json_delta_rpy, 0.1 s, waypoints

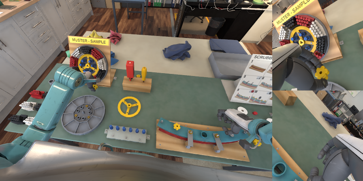R 321 -350 143, 0 0 -100, 99 17 0, 13, tips 17 27 106, 17 67 108, 7 44 74. L 437 292 156, 1 -10 -100, -90 -43 3, 19, tips 15 -29 124, 24 -65 126, 5 -61 124. Base. Camera 102 10 651, 57 8 -82, 14 -99 0

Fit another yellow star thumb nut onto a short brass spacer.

{"right": {"position": {"x": 0.1, "y": 0.0, "z": 0.0}, "rotation": {"roll": 0.0, "pitch": 0.0, "yaw": 0.5}, "thumb": {"thumb_x": 0.5, "thumb_y": -0.4, "thumb_z": 0.1}, "index": {"index_x": 0.0, "index_y": 0.6, "index_z": 0.9}, "middle": {"middle_x": 0.0, "middle_y": 0.3, "middle_z": -0.6}}, "left": {"position": {"x": -7.9, "y": -29.9, "z": -0.8}, "rotation": {"roll": -0.1, "pitch": 0.0, "yaw": -5.9}, "grip": 0.05, "thumb": {"thumb_x": 2.9, "thumb_y": -16.8, "thumb_z": -5.0}, "index": {"index_x": -2.0, "index_y": 13.0, "index_z": -3.9}, "middle": {"middle_x": 0.0, "middle_y": 3.4, "middle_z": -1.2}}, "base": {"forward": -0.1, "left": 0.6, "turn_left": 0.0}}
